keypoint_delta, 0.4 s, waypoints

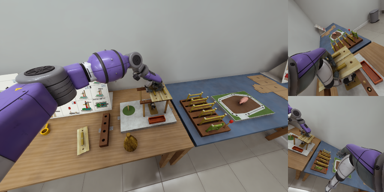R 401 78 118, 0 100 0, 0 0 100, 96, tips 15 -12 123, 21 106 124, 4 106 125, -13 107 122. L 60 379 418, 3 100 -1, -98 3 -21, 10, tips 18 -28 107, 18 -63 108, 6 -44 67, -10 -41 59. Base. Head 0 45. Camera 550, 0 70 71, 100 0 0

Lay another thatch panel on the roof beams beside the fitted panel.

R500501501500500499500500499 L501490499493500501503500503t499504500i499497500m500500507r500500506 B500500500
